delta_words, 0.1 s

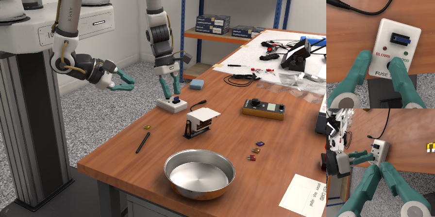R -93 330 854, 84 47 28, -9 63 -77, 0. L 32 405 981, 24 93 -27, -74 0 -68, 25. Camera 449, 0 43 90, 100 0 0

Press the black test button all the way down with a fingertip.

R right 0 tipaway 0 open 1 L right 1 down 3 open 1
